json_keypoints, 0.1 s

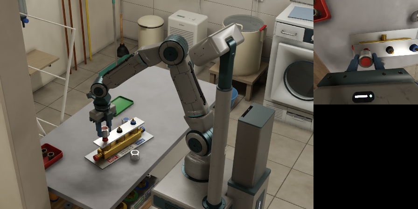R 477 114 136, -1 0 -100, -18 -98 0, 41. Base. Camera -638 1404 1387, 46 -70 -55, -84 -55 0
{"arm": {"points": [478.0, 114.2, 255.9, 482.3, 144.2, 135.8, 471.5, 84.1, 135.9]}, "base": [0.0, 0.0, 0.000]}

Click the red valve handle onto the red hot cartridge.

{"arm": {"points": [477.9, 114.3, 242.8, 481.4, 139.5, 122.7, 472.4, 89.0, 122.8]}, "base": [-0.1, 0.0, 0.000]}
